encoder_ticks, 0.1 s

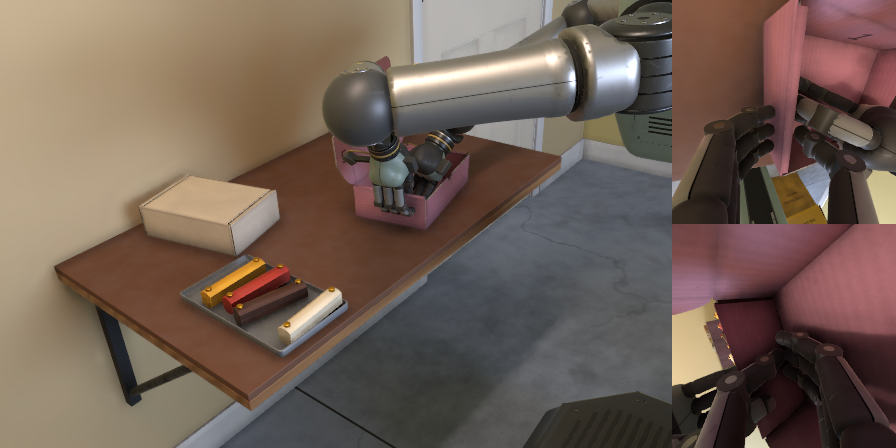R joints 69 32 -98 95 -22 -2 -114, 557 79 29, 21 76 -62, -16 -60 -79, 0, tips 0 -7 144, 23 0 146, 0 7 147, -23 5 147. L joints 86 44 -100 104 -55 5 -113, 524 99 61, 4 -43 -90, 11 -90 43, 22, tips 0 21 145, 23 -19 147, 0 -18 147, -23 -18 146. Torso joints 657. Base. Camera -146 1100 695, 57 -66 -49, -79 -61 -8
2838,2409,929,3125,1801,2028,756,0,0,-7,144,23,0,146,0,7,147,-23,5,147,3026,2546,915,3232,1417,2101,759,22,0,21,145,23,-19,147,0,-18,147,-23,-18,146,657,0,0,2048

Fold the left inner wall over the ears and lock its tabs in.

2833,2410,928,3124,1808,2028,753,0,0,-6,144,23,0,146,0,4,146,-23,2,146,3041,2544,920,3237,1397,2109,772,20,0,21,145,23,-16,147,0,-17,146,-23,-17,146,657,0,0,2048
